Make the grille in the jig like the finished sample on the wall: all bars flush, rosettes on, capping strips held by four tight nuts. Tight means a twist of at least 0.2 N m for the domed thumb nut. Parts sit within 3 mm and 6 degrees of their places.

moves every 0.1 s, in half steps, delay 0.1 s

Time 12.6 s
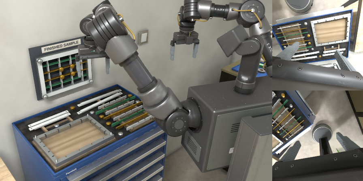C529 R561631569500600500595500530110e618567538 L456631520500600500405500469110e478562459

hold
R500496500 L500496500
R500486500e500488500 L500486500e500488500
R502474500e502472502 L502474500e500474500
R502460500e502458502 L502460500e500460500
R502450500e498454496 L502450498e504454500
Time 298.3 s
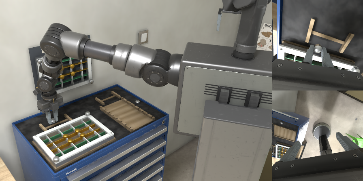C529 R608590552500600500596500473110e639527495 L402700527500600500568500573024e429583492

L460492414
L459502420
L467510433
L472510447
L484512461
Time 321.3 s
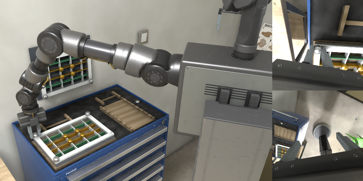C529 R608590552500600500596500473110e639527495 L389703502500600500590500543023e429582489

L500498502500622500500
L500498502500622500500
L500498502500622500500
L502498502500624500500
L502498502500598500500
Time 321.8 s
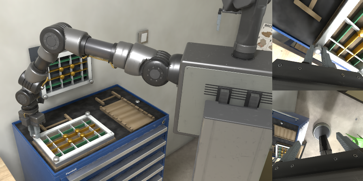C529 R608590552500600500596500473110e639527495 L389703502500600500583500444023e430582494

L502498502500552500500
hold
L502496502500502500500
hold
hold
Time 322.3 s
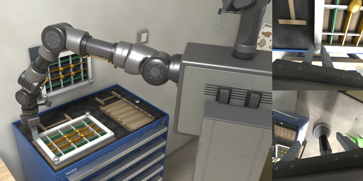C529 R608590552500600500596500473110e639527495 L389703502500600500550500413023e431582496

L502496502500498498510
L502496502500498498508
L502496502500498500500
hold
L502500498500492500500
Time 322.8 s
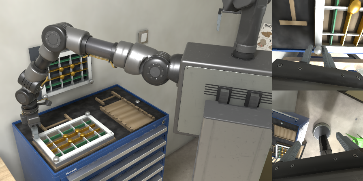C529 R608590552500600500596500473110e639527495 L389702503500600500550500413031e431582497

L500500498500454500500e495500486
L500502498500410500500
L500500500500382500500
L500500498500378500500
L500498500500380500500
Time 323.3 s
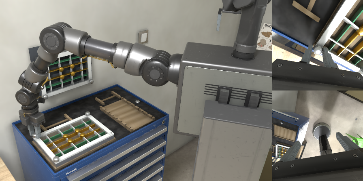C529 R608590552500600500596500473110e639527495 L389702503500600500590500457031e430582493

L502500500500380500500
L502498500500380500500
L500500498500378500500
L500498500500378500500
L500500498500378500500
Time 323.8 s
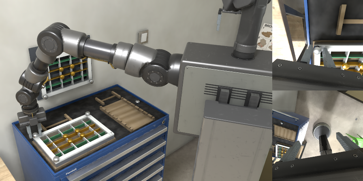C529 R608590552500600500596500473110e639527495 L389703503500600500583500556031e429582489

L500498500500378502500
L500500498498378500500
L500498500498378500500e495506474
L500500500500378500500
L500498500500380502500
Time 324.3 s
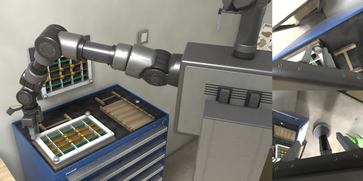C529 R608590552500600500596500473110e639527495 L389702503500600500493500600031e428583484

L500500498500388500500
L502500500500426500500
L502500500500468500500
hold
hold
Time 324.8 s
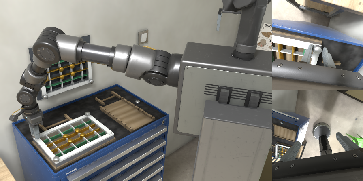C529 R608590552500600500596500473110e639527495 L389702503500600500435500576031e427584480

hold
L500500500500500500469
hold
hold
L500498500
L500498500500524500500
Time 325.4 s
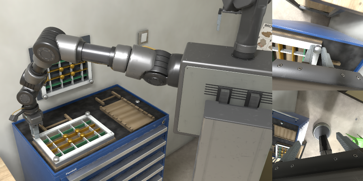C529 R608590552500600500596500473110e639527495 L389703503500600500435500576024e427585481

L500498500500564500500
L500498500500598500500
L500498500500612500500
L500498500500616500500
L500498500500614500500
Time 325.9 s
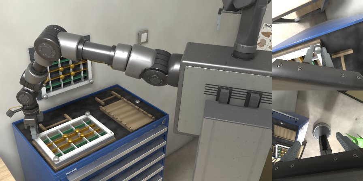C529 R608590552500600500596500473110e639527495 L389703502500600500495500600024e427583483

L500498500500614500500
L500498502500614500500
L500498502500614500500
L500498502500614500500
L500498502500614500500
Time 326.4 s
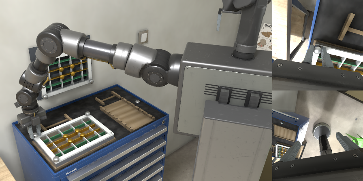C529 R608590552500600500596500473110e639527495 L389703502500600500579500561024e428582488

L500498502500616500500
L500498502500614500500
L500498502500614500500
L500498502500614500500
L500498502500614500500e504500510
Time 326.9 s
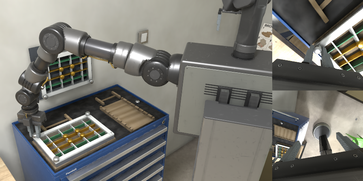C529 R608590552500600500596500473110e639527495 L389703502500600500595500468024e430582493

L500498502500616500500
L502498502500614500500
L502498502500590500500
L502498502500548500500
hold
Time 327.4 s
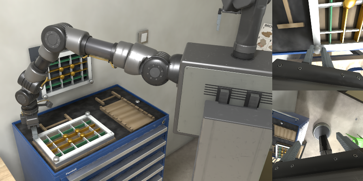C529 R608590552500600500596500473110e639527495 L389703502500600500536500407024e431582496

hold
hold
L502498502500500500510
L502498502500500500507
hold
hold
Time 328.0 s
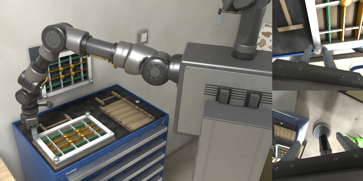C529 R608590552500600500596500473110e639527495 L389702503500600501533501406034e431582497

L500500498500474500500
L500500498500432500500
L500500498500398500500
L500498498500384500500
L500498498500384500500
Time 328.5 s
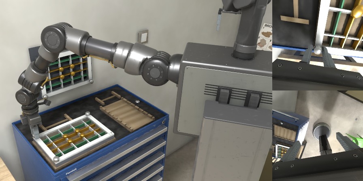C529 R608590552500600500596500473110e639527495 L389703503500600500566500425031e430582495

L502498500500382500500
L502500500500382500500
L500500500500382500500
L500500500500382500500
L500500500500384500500
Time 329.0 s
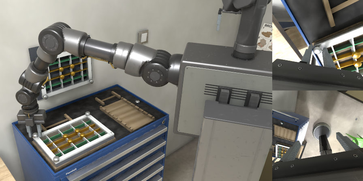C529 R608590552500600500596500473110e639527495 L389702503500600500599500517031e429582491

L500498500500384500500
L500498498500384502500e493504476
L500498498500382502500
L502500500500384500500
L500498498500384500500
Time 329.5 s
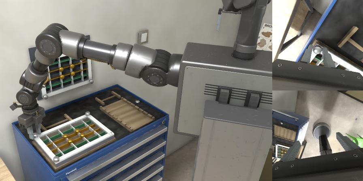C529 R608590552500600500596500473110e639527495 L389702503499600500539500592031e428582485

L500500500500384500500
L500500500500382500500
L502500500500382500500
L500498500500408500500
L500498500500452500500
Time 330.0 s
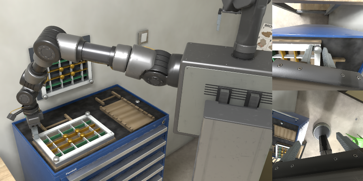C529 R608590552500600500596500473110e639527495 L389702503500600500443500582031e427584481

L500500500500484500500
hold
hold
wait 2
L502498498500500500469
hold
